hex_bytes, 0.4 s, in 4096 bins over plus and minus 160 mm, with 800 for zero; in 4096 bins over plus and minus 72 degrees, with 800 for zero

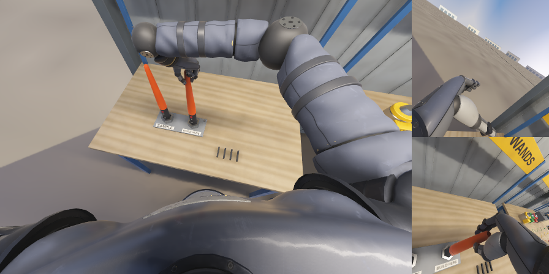R -73 411 452, 0 100 0, 76 0 65, 15, tips 15 33 123, 24 64 126, 6 63 125, -10 43 56, -22 42 51. L -503 137 243, 2 34 94, 100 3 -3, 96, tips 15 12 123, 21 -106 124, 4 -106 125, -13 -107 122, -28 -104 102. Base. Head -8 64. Camera 747, 0 90 44, 100 0 0

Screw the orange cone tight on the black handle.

8047FA7FF80080AA26FF88087E481380080080080281780C800800800800800800800800800800800800000800800800800800800800800800800800800800800800800800800800800
